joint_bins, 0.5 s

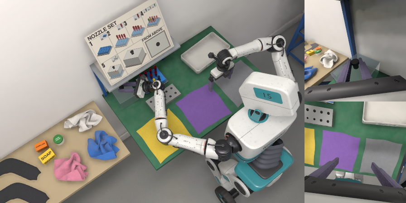R joints 128 16 -92 92 -53 97 -103, 372 -24 175, 0 0 -100, 0 -100 0, 128. L joints 81 39 -74 74 13 -79 77, 743 435 115, 70 62 -34, 66 -75 0, 29. Torso joints 195. Base. Camera -244 720 1763, 42 -20 -88, -58 -81 -9

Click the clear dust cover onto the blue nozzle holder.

129 128 128 127 128 129 128 255 140 140 128 149 141 119 116 1 126 128 128 128
